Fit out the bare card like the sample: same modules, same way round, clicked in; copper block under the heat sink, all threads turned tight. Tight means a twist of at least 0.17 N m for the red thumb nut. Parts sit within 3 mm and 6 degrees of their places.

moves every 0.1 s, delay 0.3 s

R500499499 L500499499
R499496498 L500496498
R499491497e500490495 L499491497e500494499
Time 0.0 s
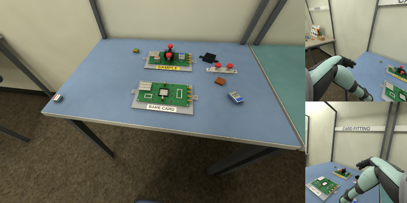C552 R577531282434568532507463593081t513490603i518589604m503590605e630568208 L438526288556568548570492429081t513510603i518411604m503411605e366529238 E508534

R500485497501500500500e500481489 L499485497501500500500e499487496
R500480497e500475487 L499480496e499479492
R499476497e500471490 L499477496e499476492
R499472498e500467491 L499473498e500473494
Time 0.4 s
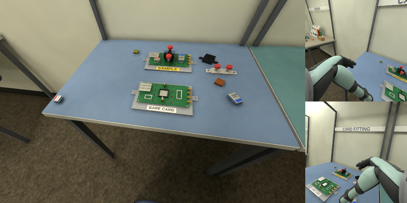C552 R577531283434567532507463593081t513490603i518589604m503590605e630567208 L439526289556568548570492429081t513510603i518411604m503411605e366530239 E508534

R500474499e500468491 L500474500e500473492
R500482500e499476491 L500481500e499477492
R500483499e499479492 L500483499501500500500e499479493
R500479499e499475492 L499480499e499476491
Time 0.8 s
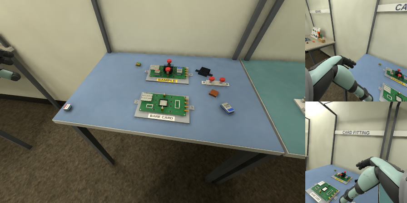C549 R578532289434567533507463592081t513490603i518589604m503590605e631568211 L440527295556567548570492429081t513510603i518411604m503411605e367532244 E508534

R499477499e499471492 L499477499e499473491
R499477499e500471492 L499477499e500472492
R500478499e499472493 L500478499e500473492
R500479500e500473493 L500479499e500473492
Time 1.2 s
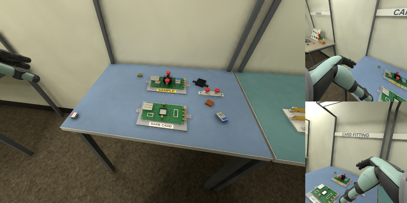C545 R579536296434567533508463592081t513490603i518589604m503590605e632567214 L441531303556567548570493429081t513510603i518411604m503411605e368532246 E508534

R500479500e499473493 L499479500e500474492
R500478500e500472494 L499478500e500473493
R500478499e500472494 L500478499499500500500e501472493
R500480499e500475495 L500480499e501474494
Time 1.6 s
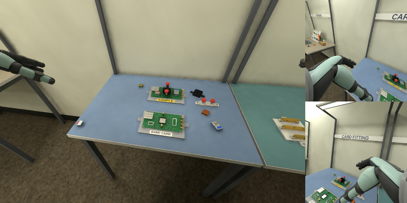C543 R580538302434567533508463593081t513490603i518589604m503590605e633568217 L442534308556567548570493429081t513510603i518411604m503411605e369533249 E508534

R500481500e500476495 L499481500e500477494
R500481500e500475495 L499480500e500476494
R500481500e500474495 L500481500e500475494
R500482500e500475495 L500483500e500476495
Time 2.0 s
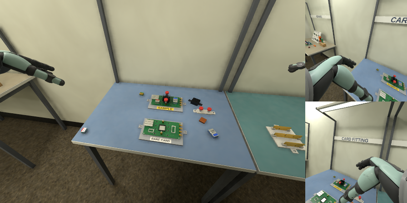C540 R581540308434567533508463592081t513490603i518589604m503590605e633565220 L442536315556568547570492429081t513510603i518411604m503411605e370531252 E508534

R499487500e499479495 L499487500e499479495
R499493500e500486496 L499492499e500488498
R500497499499500500500 L500498499
R500499499 L500499500
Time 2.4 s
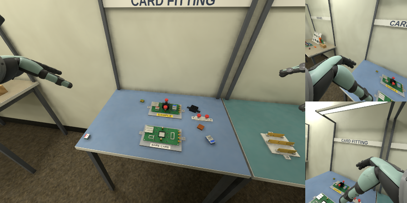C538 R582544313434567533508463593081t513490603i518589604m503590605e634565222 L443539320556568548570492429081t513510603i518411604m503411605e370531254 E508534

hold
hold
hold
B503501500
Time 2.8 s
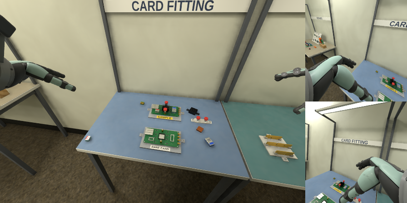C538 R582545314434568532508464593081t513490603i518589604m503590605e634564221 L443540320556568547570492429081t513510603i518411604m503411605e370531254 E508534

B512503499
B525505498
L499501506499500500500 B538508497
B548511496
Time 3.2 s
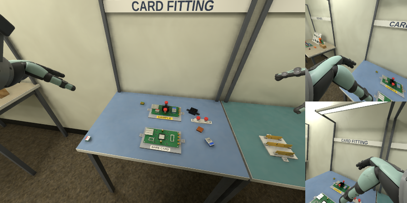C538 R582544314434567532508463593081t513490603i518589604m503590605e634564224 L443539320556567548570492429081t513510603i518411604m503411605e370531256 E508534

B555512495
B558513495
B557513496
B553512496
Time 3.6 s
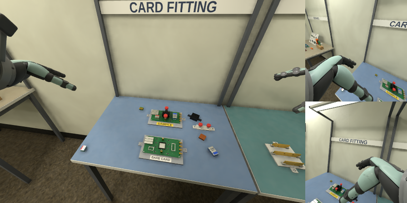C538 R582545315434568532508464593081t513490603i518589604m503590605e634564220 L443540321556568547570492429081t513510603i518411604m503411605e370530252 E508534

R500497494501500500500 B545510496
B534507497
B521504498
B508502499
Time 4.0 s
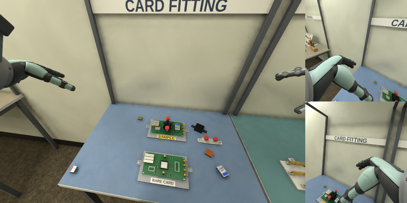C538 R582544313434568532508464593081t513490603i518589604m503590605e634564218 L443540319556568547570491429081t513510603i518411604m503411605e371531249 E508534

hold
hold
hold
hold
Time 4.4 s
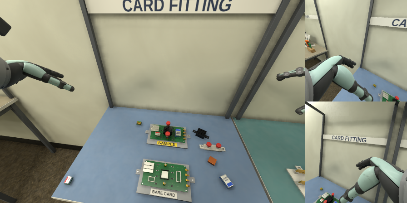C538 R582544312434568532508463593081t513490603i518589604m503590605e634565219 L443540319556568547570492429081t513510603i518411604m503411605e370531252 E508534

hold
hold
hold
hold
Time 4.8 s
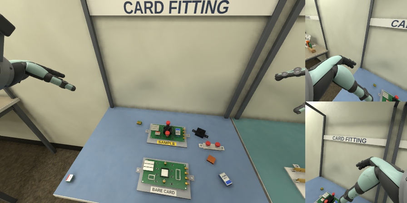C538 R582545314434568532508463593081t513490603i518589604m503590605e634564221 L443540320556568547570492429081t513510603i518411604m503411605e370531254 E508534

hold
E498503
E484521
E461551
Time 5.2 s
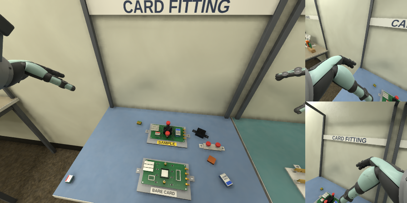C538 R582544314434568532508463593081t513490603i518589604m503590605e634564221 L443540320556568547570492429081t513510603i518411604m503411605e370531254 E508534

E439580
E428596
E432590
E452564
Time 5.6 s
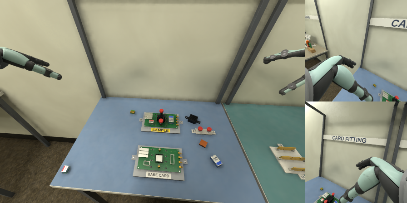C548 R570541326430568523496463593081t513490603i518589604m503590605e633560241 L431536314550568554579492439081t513510603i518411604m503411605e368527238 E501544

hold
hold
hold
hold
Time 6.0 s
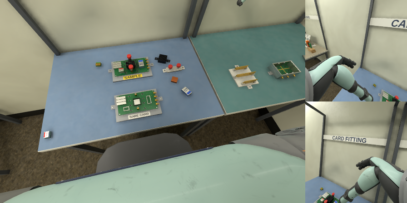C566 R546535344427568507475463590081t513490603i518589604m503590605e627555276 L414530301536568564590492458081t513510603i518411604m503411605e369521213 E487562

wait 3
Lm500502500
Li498500500m500517498
Li496500500m500540486
Li496500500m501548466
Li497500500m502535461
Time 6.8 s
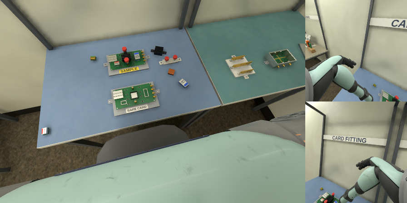C567 R543534345426568505473463589081t513490603i518589604m503590605e626554279 L412530300535568565591492460081t513510603i518411604m503411605e369521211 E486563

Lm502515470
hold
hold
hold
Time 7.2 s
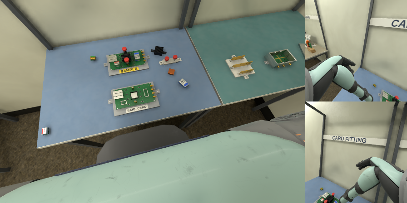C567 R543534345426568505473463589081t513490603i518589604m503590605e626554279 L412530300535568565591492460061t513510603i514411604m505462571e369521211 E486563

L500499499500500499500
L501502500500500496500
L502505502501499490500
L502509504501498483500
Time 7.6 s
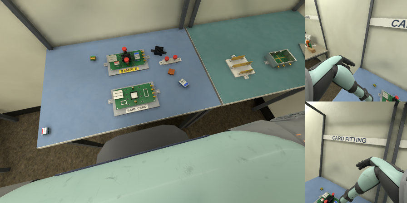C567 R543534345426568505473463589081t513490603i518589604m503590605e626554279 L412530300535568565591491460061t513510603i513411604m506463563e369521211 E486563

L503513506501497477500
L505515507501496470500e495520497
L507517508500494463500e494525496
L507518508499492456500e495530496
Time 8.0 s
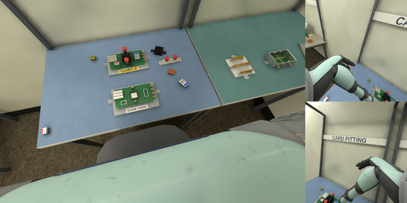C567 R543534345426568505473463589081t513490603i518589604m503590605e626554279 L414534302548557567587470462061t513510603i513411604m506463563e367527211 E486563

L507518508498489449500e496536495
L505518507495487443500e498538491
L502518506493485437500e501543488
L498516505490482431500e504546485
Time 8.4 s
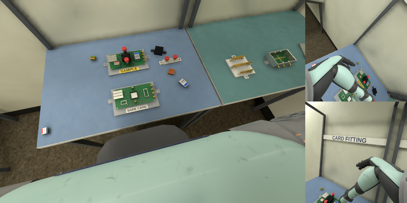C567 R543534345426568505473463589081t513490603i518589604m503590605e626554279 L418541306565518574553420472061t513510603i513411604m506463563e365539209 E486563

L492516504487480426500e509545485
L485517504485480422500e513545482
L479520502484480418500e517544478
L472525499484480416500e522542476
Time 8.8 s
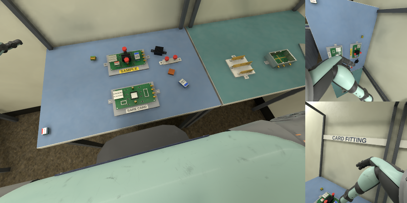C567 R543534345426568505473463589081t513490603i518589604m503590605e626554279 L416548310536473590460409489061t513510603i513411604m506463563e367559203 E486563

L466531496485480414500
L463537491488480413500
L462544486492479414500
L462551480496478416500e538531473
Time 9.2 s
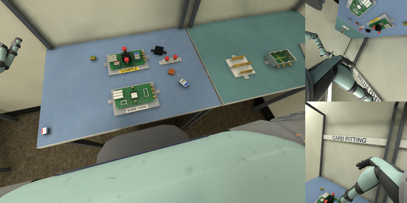C567 R543534345426568505473463589081t513490603i518589604m503590605e626554279 L402560311476492597403508477061t513511603i513411604m506463563e377577193 E486563

L465557474500476421500e539524474
L470559469503474427500e539519476
L477561464505472433500e539516478
L484561461507471440500e538512480
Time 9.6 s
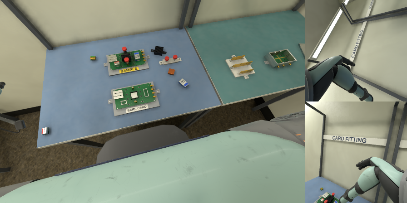C567 R543534345426568505473463589081t513490603i518589604m503590605e626554279 L387581304467538586474585453061t513510603i513411604m506463563e389589184 E486563

L490558459508470447500e536509483
L497552459507470456500e533507486
L502546461506472463500e530505489
L505538466505475470500e526504492
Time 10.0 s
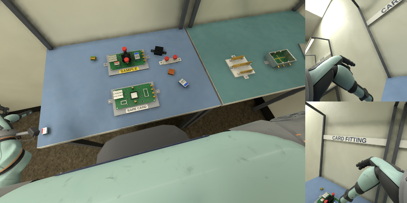C567 R543535345426568505473463589081t513490603i518589604m503590605e626554279 L378613286482558580580556478061t513510603i513411604m506463563e410597172 E486563

L506530471503479477500e521502494
L506523477502484483500e516501496
L505515484502488489500e511501497
L503508491501493494500
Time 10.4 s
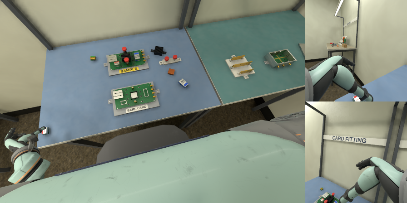C567 R543534345426568505473463589081t513490603i518589604m503590605e626554279 L380631270481561577598511516061t513510603i513411604m506463563e422599168 E486563

hold
hold
hold
hold
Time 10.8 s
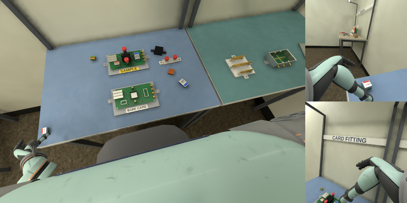C567 R543534345426568505473463589081t513490603i518589604m503590605e626554279 L381636265478561576596500527061t513510603i513411604m506463563e426599167 E486563

hold
L499498500
hold
L499498500
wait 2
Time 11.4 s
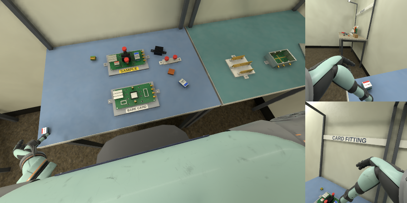C567 R543534345426568505473463589081t513490603i518589604m503590605e626554279 L381635265478561576596500527061t513510603i513411604m506463563e426599167 E486563

L499500501t500498501i500502501
L499501502t500492501i500508501e505504503
L498502503t500489501i500511501e508507505
L498503504t500488501i500512501e508507506
L498504505i500508499e507507507
L497504506t500494499i500508499e506508508
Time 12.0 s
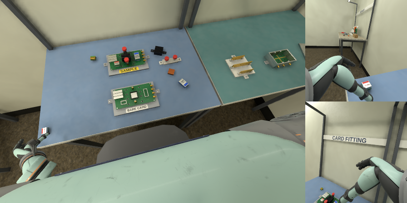C567 R543534345426568505473463589081t513490603i518589604m503590605e626554279 L381636266479561576596500527058t513509604i513414605m506463563e426600167 E486563

L497504506t500497498i500510499e506508508
L498504505t500493499i500511500e505507508
L498504505t500490500i500505500
L498505505t500494500
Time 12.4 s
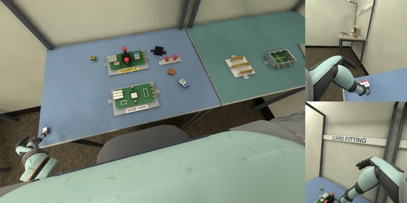C567 R543534345426568505473463589081t513490603i518589604m503590605e626554279 L380638268478561576596500527038t513496605i513427605m506463563e429603170 E486563

L497505505t500486498i501514497m500500499
L497505505t499500500i500502500m499500500
L498505505t500499500i500501500
L499506504t500501500i499494501
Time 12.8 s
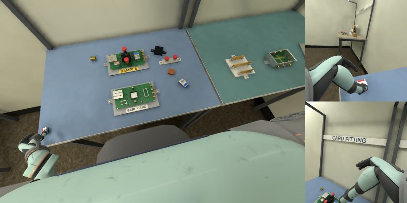C567 R543534345426568505473463589081t513490603i518589604m503590605e626554279 L379640271478561576596500527026t513488605i513436605m506463563e431606173 E486563

L499506503t500499500
L498507503
L499507501
L500507499
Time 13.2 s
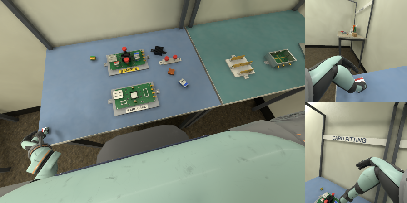C567 R543534345426568505473463589081t513490603i518589604m503590605e626554279 L378643273478561576596500527021t513484604i513439605m505463562e430608176 E486563

L500507499
L499506500
L499503500
hold
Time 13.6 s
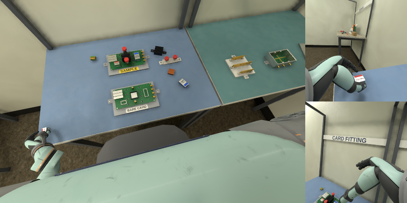C567 R543534345426568505473463589081t513490603i518589604m503590605e626554279 L378646274478561576596500527021t513484604i513438605m505463562e431608177 E486563

hold
Lt500498500i500502500m501500500
Lt500492500i500507500
Lt500488500i500511500
Lt500489500i500511500
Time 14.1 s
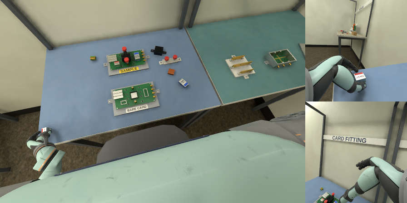C567 R543534345426568505473463589081t513490603i518589604m503590605e626554279 L378648274478561576596500527020t513483604i513438605m505463562e431609178 E486563

Lt500498500i500502500
Lt500494498i501507498m500500498
Lt501488495i502513495m500500497
Lt501485495i502514495
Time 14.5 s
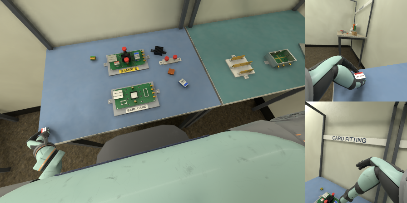C567 R543534345426568505473463589081t513490603i518589604m503590605e626554279 L378648274478561576596500527009t513476605i513445606m506463562e431609178 E486563

Lt502484495i503515495m500500497
Lm500500497
hold
Lm500500497
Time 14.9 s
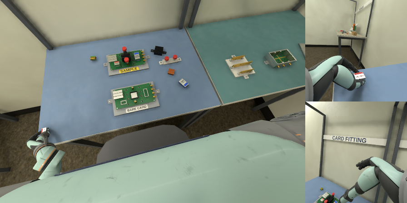C567 R543534345426568505473463589081t513490603i518589604m503590605e626554279 L378648274478561576596500527007t513475604i513447605m506463560e431609178 E486563

hold
L500498499
L500492499i501515495m500500498
L502485501500501500500
L509478504500505500500
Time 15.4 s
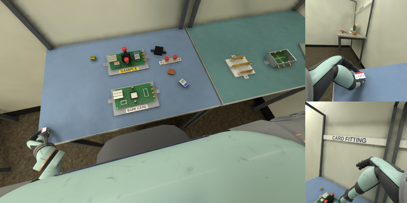C567 R543534345426568505473463589081t513490603i518589604m503590605e626554279 L378648274478561576596500527007t513475604i514447605m506463556e431609178 E486563

L518473507500510500500m500499498
L529474512500517500500
L538477517500522500500e476486489
L543482519500525499500e471486493
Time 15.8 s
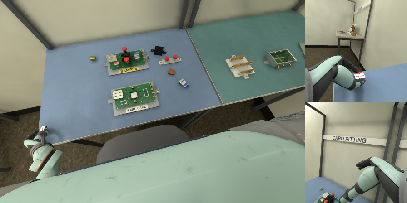C567 R543534345426568505473463589081t513490603i518589604m503590605e626554279 L381641275483562577598500522007t513474604i513446605m506463554e430607175 E486563

L545487520500526499500e469488499
L545491520500526500500e466491505
L546493520500527500500e464493512
L546495521500527500500e463495519
